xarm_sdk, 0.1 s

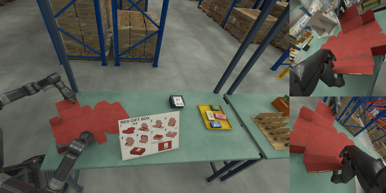R 538 -269 104, 4 6 -100, 49 87 8, 28, tips 17 18 106, 16 78 108, 6 43 74, -9 40 65, -21 39 59. L 546 127 102, 3 -7 -100, -45 89 -7, 28, tips 18 -18 106, 16 -78 108, 6 -43 75, -10 -40 66, -22 -39 60. Base. Camera 539 -802 1014, 45 54 -71, 82 -56 9
right.set_servo_cartesian([538.0, -269.5, 103.9, 175.7, 0.2, 150.7])
right.set_gripper_position(244)
right.move_thumb(17.4, 18.0, 106.1)
right.move_index(16.0, 77.7, 107.7)
right.move_middle(6.2, 43.5, 74.4)
right.move_ring(-9.5, 39.6, 65.2)
right.move_little(-21.1, 38.9, 59.2)
left.set_servo_cartesian([546.1, 127.1, 102.4, -175.8, -0.1, -153.1])
left.set_gripper_position(248)
left.move_thumb(17.7, -17.6, 106.4)
left.move_index(15.8, -78.0, 107.8)
left.move_middle(6.3, -43.2, 74.5)
left.move_ring(-9.9, -40.2, 65.9)
left.move_little(-21.6, -38.7, 59.8)
base.move(0.0, 0.0, 0.0)

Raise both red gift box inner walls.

right.set_servo_cartesian([538.8, -307.4, 79.0, 175.8, 0.1, 150.6])
right.set_gripper_position(251)
right.move_thumb(17.3, 16.9, 106.2)
right.move_middle(6.2, 43.5, 73.6)
right.move_ring(-9.4, 39.3, 64.9)
right.move_little(-20.6, 38.9, 59.1)
left.set_servo_cartesian([548.8, 165.2, 76.7, -176.0, -0.1, -153.0])
left.set_gripper_position(256)
left.move_thumb(16.5, -16.4, 106.5)
left.move_index(15.8, -77.6, 107.6)
left.move_middle(6.3, -43.2, 74.6)
left.move_ring(-9.4, -40.2, 65.8)
left.move_little(-21.3, -38.7, 59.8)
base.move(0.0, -0.1, 0.0)
